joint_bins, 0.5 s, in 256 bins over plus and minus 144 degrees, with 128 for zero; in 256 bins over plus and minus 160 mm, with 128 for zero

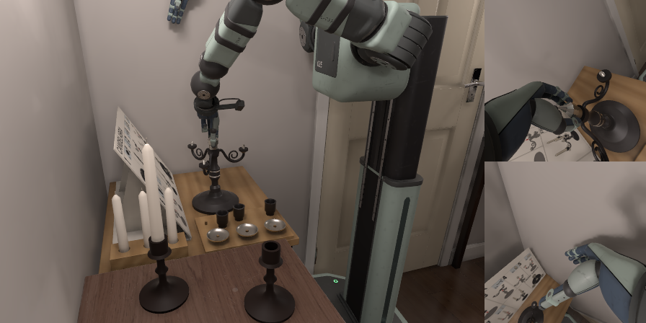R joints 170 -1 14 95 38 -50 68, 517 -205 539, 32 34 -89, 20 -94 -28, 81, tips 13 -10 103, 18 89 104, 3 90 105, -11 90 102. L joints 116 6 36 99 -3 -19 -83, 433 -43 200, 0 0 -100, 9 100 0, 28, tips 13 -18 105, 21 -58 106, 5 -59 105, -8 -34 51. Torso joints 806. Base. Camera 515 884 515, -16 -91 -38, -98 18 -1

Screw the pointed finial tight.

128 128 128 128 128 128 128 255 128 128 128 128 128 128 128 128 128 128 128 128 131 122 136 141 155 163 183 97 128 128 128 127 127 128 128 128 128 128 128 132 128 128 128 128
